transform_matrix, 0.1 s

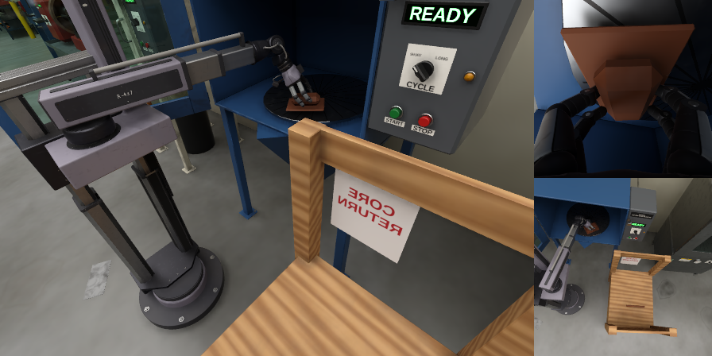R 312 753 946, 43 29 -86, -56 83 -1, 63, tips 19 -33 146, 18 46 146, -18 46 146, -18 -33 146. Camera 993 -99 1448, -58 49 -65, 70 70 -10
matrix: -0.708 -0.561 0.429 0.312 -0.483 0.828 0.285 0.753 -0.515 -0.005 -0.857 0.946; gripper: 0.063; thumb: 0.019 -0.033 0.146; index: 0.018 0.046 0.146; middle: -0.018 0.046 0.146; ring: -0.018 -0.033 0.146

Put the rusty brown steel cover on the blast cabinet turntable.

matrix: -0.633 -0.677 0.375 0.295 -0.581 0.736 0.349 0.803 -0.512 0.003 -0.859 0.947; gripper: 0.048; thumb: 0.018 -0.001 0.134; index: 0.018 -0.004 0.132; middle: -0.018 -0.004 0.132; ring: -0.018 0.012 0.126
